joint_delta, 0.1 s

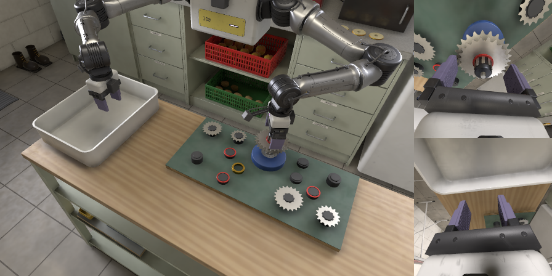R joints 84 29 -84 82 84 -92 -41, 602 -151 191, 0 0 -100, -100 -6 0, 55. L joints 59 73 -67 119 79 -88 -16, 417 376 139, 0 0 -100, -87 -49 0, 94. Torso joints 332. Base. Camera 1103 520 813, -60 -35 -72, -50 87 0

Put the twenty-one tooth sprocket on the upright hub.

R500500500499500500500500 L534503524494536457474500 B500500500
